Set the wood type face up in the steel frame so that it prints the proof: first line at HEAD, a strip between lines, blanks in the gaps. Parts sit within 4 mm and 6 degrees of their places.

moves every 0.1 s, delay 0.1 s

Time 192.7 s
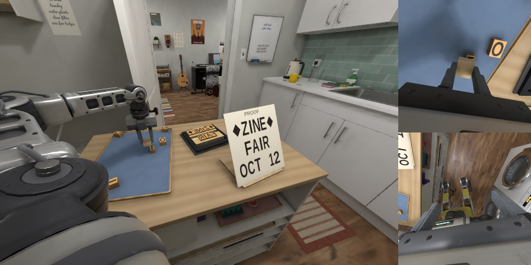C531 R575499243500600500570500429110e580473178 L445589372500600500595501530033e404531314 E545532

L568500510500496500500
L568500511500496499500
L567500511501495499500
L567501510501495500500
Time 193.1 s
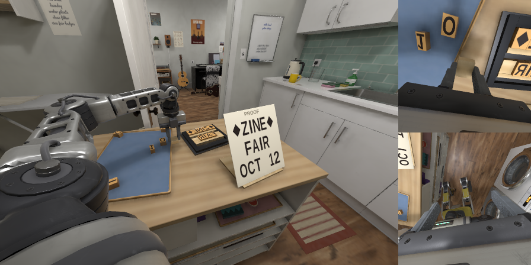C531 R575499243500600500570500429110e580473178 L475589377500600499593500536033e421538330 E545532

L566502510500496500500e557508524
L562503510500496500500
L555504509501496500500
L543505507501497500500
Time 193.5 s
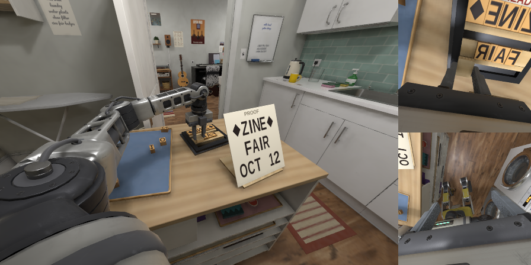C531 R575499243500600500570500429110e580473178 L503589381499600499590501543033e445542340 E545532

L531505505
L517504503500499499500
L508503502
hold
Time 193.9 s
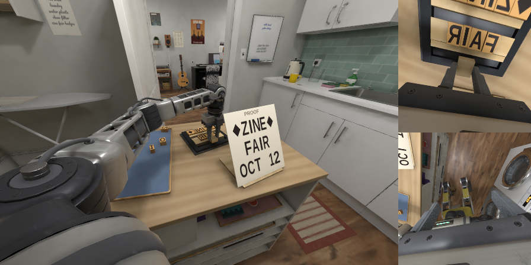C531 R575499243500600500570500429110e580473178 L518591383499600499589501546033e460544342 E545532

hold
hold
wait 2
L500501500
L499502500
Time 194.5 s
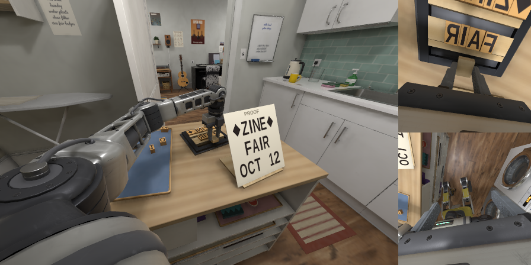C531 R575499243500600500570500429110e580473178 L518592383500600499589500546033e460544342 E545532

L499504500
L500505500501500500500
L500506500
L500506500
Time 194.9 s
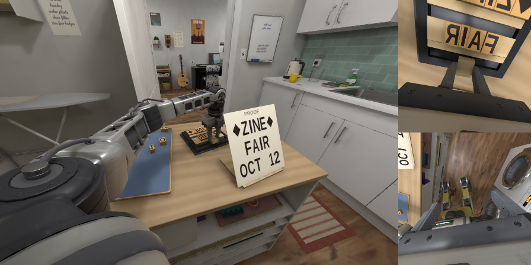C531 R575499243500600500570500429110e580473178 L518593383500600500589500546033e460544342 E545532

L500505500
L500503500
L499501501
L498501503
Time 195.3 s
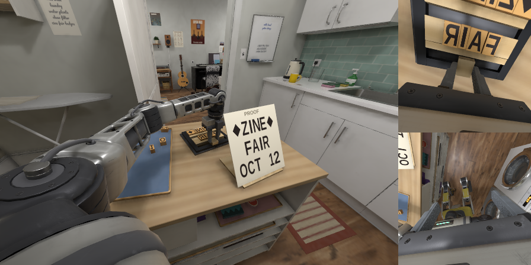C531 R575499243500600500570500429110e580473178 L518595384500600500589500546033e460545342 E545532

L497501505
L497501506
L497501506
L497501506
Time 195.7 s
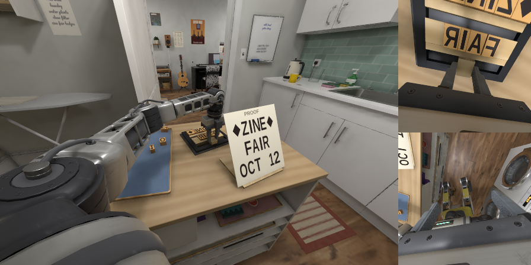C531 R575499243500600500570500429110e580473178 L517595385500600500589500546033e460545342 E545532

L497501506
L497501505
L498501505
L498501504
